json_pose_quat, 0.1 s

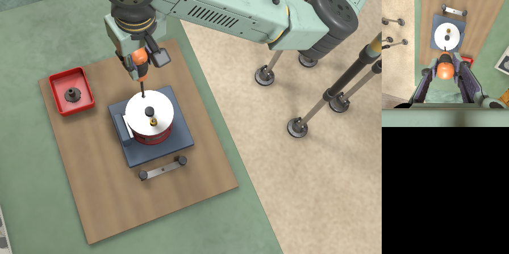R 815 39 1076, 0 -1 -100, 100 9 0, 31. Base. Camera 941 377 1752, -21 -25 -95, -88 48 7
{"arm": {"position": [0.815, 0.039, 1.076], "rotation": [0.002, 0.673, 0.739, -0.002], "gripper": 0.031}, "base": [0.000, 0.000, 0.000]}

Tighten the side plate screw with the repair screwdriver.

{"arm": {"position": [0.816, 0.037, 1.073], "rotation": [0.001, 0.844, 0.536, 0.002], "gripper": 0.000}}
